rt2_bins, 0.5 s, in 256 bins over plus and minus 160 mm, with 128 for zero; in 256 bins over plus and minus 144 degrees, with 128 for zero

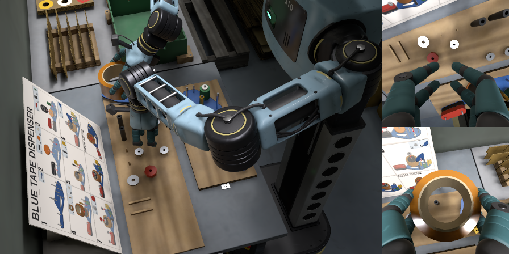R 507 -142 188, 61 -9 -78, -16 -99 -1, 96, tips 19 -56 132, 19 57 132, -19 55 133, -19 -54 133. L 468 37 132, -1 -1 -100, -32 -95 1, 19, tips 19 17 131, 19 -18 131, -19 -18 131, -19 17 131. Base. Camera 525 728 1063, -15 -59 -79, -97 26 -1

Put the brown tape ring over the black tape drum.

0 27 179 125 128 128 123 70 128 128 128 128 128 128 128 128 128 128 128 128 128 128 128 128 128 128 212 128 128 128 128 128 128 128 128 128 128 128 128 128 128 128
